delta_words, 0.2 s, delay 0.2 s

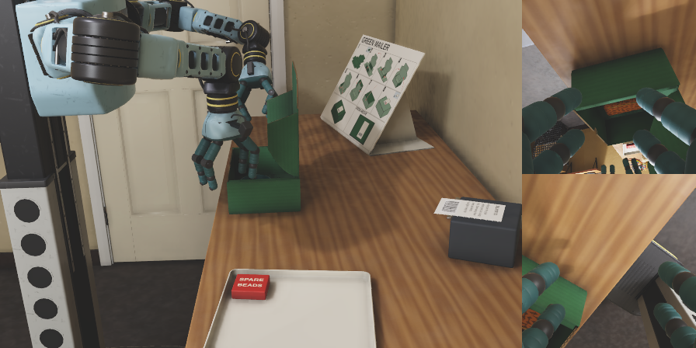R -85 413 1133, 0 100 1, -83 1 -56, 73, tips 19 -45 131, 19 45 131, -19 45 131, -19 -44 131. L -30 393 1539, 0 82 -58, 96 -15 -22, 40, tips 19 28 131, 19 -28 131, -19 -28 131, -19 28 131. Base. Camera 534, -2 34 94, 100 5 0

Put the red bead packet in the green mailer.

R right 22 down 13 near 118 ccw 22 open 1t500500500i500500500m500500500r500499500 L right 0 tipaway 0 open 1t500500500i500500500m500500500r500500500
